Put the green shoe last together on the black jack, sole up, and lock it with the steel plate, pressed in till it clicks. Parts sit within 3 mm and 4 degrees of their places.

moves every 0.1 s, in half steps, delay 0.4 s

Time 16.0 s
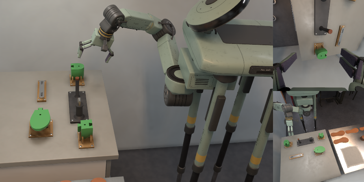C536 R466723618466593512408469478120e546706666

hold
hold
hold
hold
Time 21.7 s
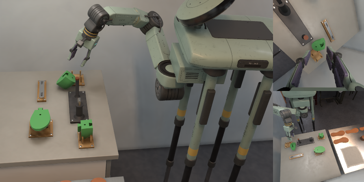C536 R452724611464593507415464538043e532699668

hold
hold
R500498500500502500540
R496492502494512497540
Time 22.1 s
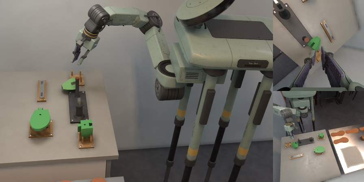C536 R452724610464593506415465539008e532699668

R489486505488524497540e480504496
R485492506486532496540e470518499
R485504506486536496540e478514499
R487512505486536498540
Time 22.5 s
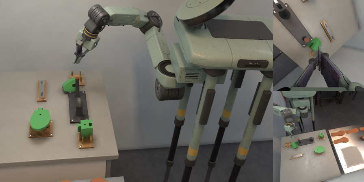C536 R452723610464593507416465540000e531698667

R489514505488538501540
R489514505489536505540
R487514505489536507540
R489516505489536507540
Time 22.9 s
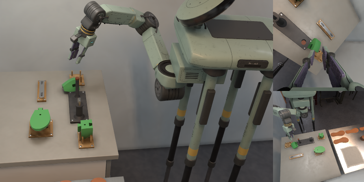C536 R449723611469595505427472562033e527700667

R490516503489538509540
R492514503489538511539
R492516503489536509500
R492516503487534507500e491524509
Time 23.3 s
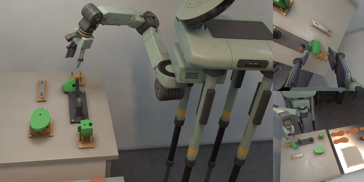C536 R447726612467594506447477582069e528699667

R491516505487536507500e483534510
R491516505485536504500
R492516501485536504500
R492516501485536504500
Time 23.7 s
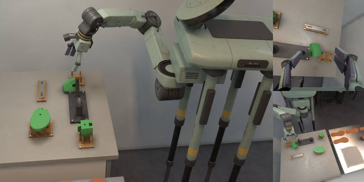C536 R445729613463593508473481594104e529701668

R494518503485536504500
R494518503486536502500
R494516503486536502500
R494516501486536500500
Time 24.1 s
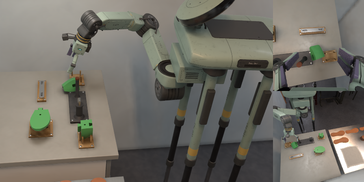C536 R443732614462592508500492600112e528703669

R494518501484534496500
R496516502483532490500
R496516502482532486500
R498514502484530482500
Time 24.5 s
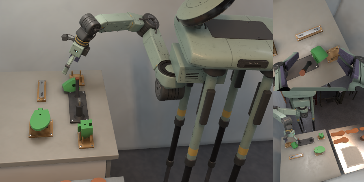C536 R442736614463592508527502596112e528703669

R498514502484528480500
R498514500484528478500
R498514500487528476500
R498514500489528477500
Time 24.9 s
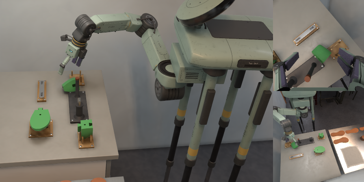C536 R441740615472596504550511586112e525703667

R500512500489526475500
R500512500489526473500
R500514500489526473500
R500514500491526473500
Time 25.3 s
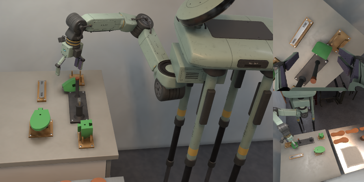C536 R440743615489599498568509573112e519703665

R502514500493526473500
R502518498495524473500
R502524498497524473500e476502485
R500516498500514484500
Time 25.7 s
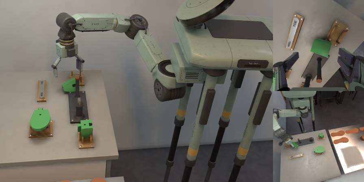C536 R440746615507599491582499557112e513704662

R500504500
R502500500500500500500
hold
R500504500
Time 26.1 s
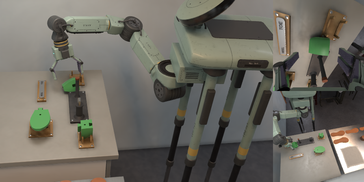C536 R441750614524596485589484542112e508705659

R502518498504504502500
R506534497507506505500
R508542497
R508542497502502500500
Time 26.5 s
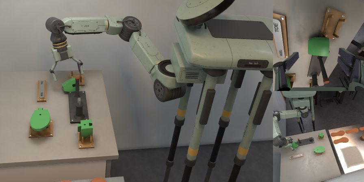C536 R441750614525596485589483542112e508705659

R506534497
R504524498
R502512498
hold
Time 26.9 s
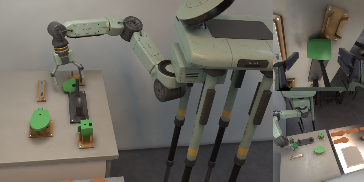C536 R442757614522597487591484539112e509706661

R500500500
hold
R500500500500500500460
R500500500500500500460
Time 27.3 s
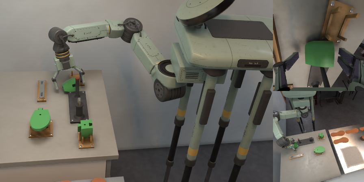C536 R443761613523597487591484538112e510708662

R500500500500500500460
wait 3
R500500500500500500460
R500500500500500500460
R500500500500500500460
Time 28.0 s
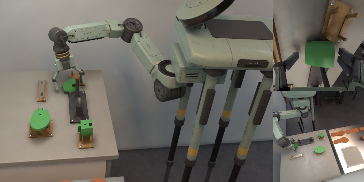C536 R443761613523597487591484538106e510708662

R500500500500500500460
R500500500500500500460
R500500500500500500490
R500500500500500500490
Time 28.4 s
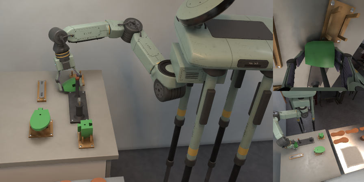C536 R443761613523597487591484538072e510708662

R500500500500500500490
hold
hold
R500478500
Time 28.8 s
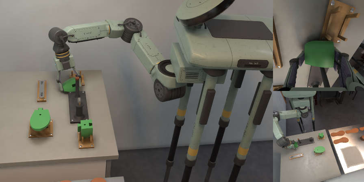C536 R443761613523597487591484538072e510708662

R498458498502498502500
R489452495505492513500
R479460491506484521500
R477472489507480527500
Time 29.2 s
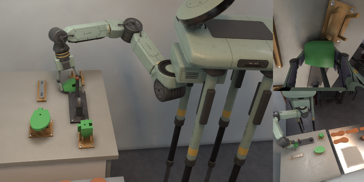C536 R443760613523597487591483538072e510707661

R482482486509478529500
R486490484510478531500e519500510
R488492482510480531500e510524517
R486492482508478531500e510524517
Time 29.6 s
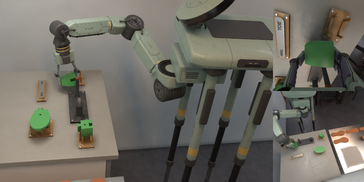C536 R439752612511599493588494546072e511702660

R486492480509478529500e513508512
R488494480511478527500
R486494478511476529500
R487494476511474527500
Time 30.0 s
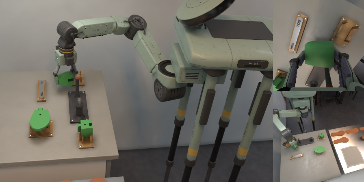C536 R436750608488599500579510560072e514705663

R487496472511472523500
R486496468510468515500
R486498464511466507500
R488500462512464503500
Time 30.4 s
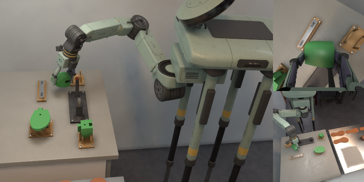C536 R434749603468595503564519574072e517705664

R489502460512464501500
R490502463512464499500
R490504463512464497500
R492504465513464491500
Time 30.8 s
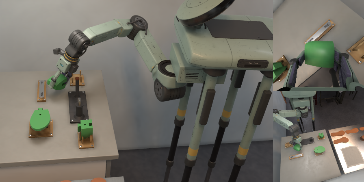C536 R431748596460592502543517589072e514705663

R496506467514468486500
R498506470516472482500e446516465
R500508470518474480500e440522461
R501510472518474480500e447508456
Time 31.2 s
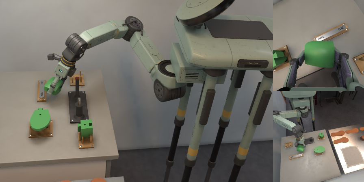C536 R429749588462593500518507598072e507705659

R503510474520474480500
R505512474522474480500
R507514475522474482500
R515520478520476486500
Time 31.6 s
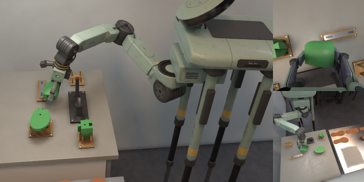C536 R429751582475597506498493600072e496707651

R520524480517478490500
R514516487511488495500
R505506495504496496500
hold
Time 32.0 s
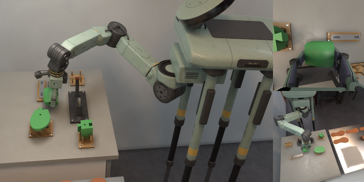C536 R431755577486597518477479595072e489705641

hold
R500506502
R500516500
R502520500
